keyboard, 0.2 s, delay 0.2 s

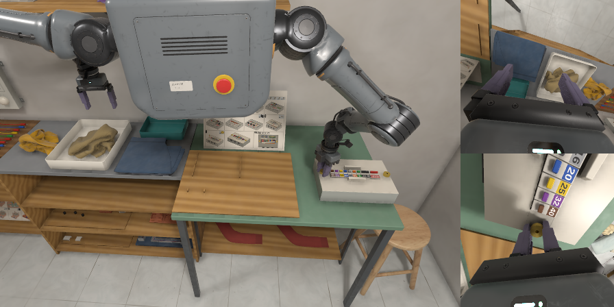R 379 846 877, -1 100 0, 43 0 -90, 24. L -522 549 966, 0 100 0, -100 0 -2, 94. Base. Camera 926, -2 64 77, 100 3 0

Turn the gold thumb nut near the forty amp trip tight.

R> w1 e21 x24
